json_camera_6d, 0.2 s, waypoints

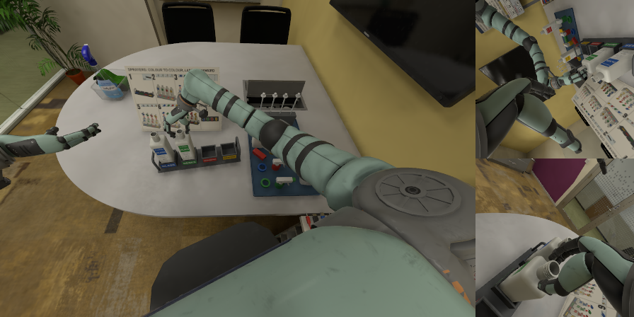R -220 -97 604, -4 55 83, -96 22 -19, 37, tips 13 14 104, 20 64 106, 6 64 105. L -408 -72 397, -4 -60 80, -100 1 -5, 81, tips 13 10 103, 18 -89 104, 3 -90 105. Base. Head -24 53. Camera 649, 4 -54 -84
{"right": {"position": [-0.220, -0.097, 0.604], "rotation": [0.291, 0.803, -0.520, -0.956, 0.222, -0.191], "gripper": 0.037, "thumb": [0.013, 0.014, 0.104], "index": [0.020, 0.064, 0.106], "middle": [0.006, 0.064, 0.105]}, "left": {"position": [-0.408, -0.072, 0.397], "rotation": [-0.019, 0.798, 0.603, -0.999, 0.011, -0.046], "gripper": 0.081, "thumb": [0.013, 0.010, 0.103], "index": [0.018, -0.089, 0.104], "middle": [0.003, -0.090, 0.105]}, "base": [0.000, 0.000, 0.000], "head": [-0.414, 0.918]}

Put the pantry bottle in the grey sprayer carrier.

{"right": {"position": [-0.216, -0.105, 0.592], "rotation": [0.282, 0.805, -0.522, -0.959, 0.215, -0.186], "gripper": 0.037, "thumb": [0.013, 0.014, 0.104], "index": [0.020, 0.065, 0.106], "middle": [0.006, 0.064, 0.105]}, "left": {"position": [-0.408, -0.072, 0.397], "rotation": [-0.020, 0.797, 0.604, -0.999, 0.010, -0.047], "gripper": 0.081, "thumb": [0.013, 0.010, 0.103], "index": [0.018, -0.089, 0.104], "middle": [0.003, -0.090, 0.105]}, "base": [0.000, 0.000, 0.000], "head": [-0.414, 0.918]}
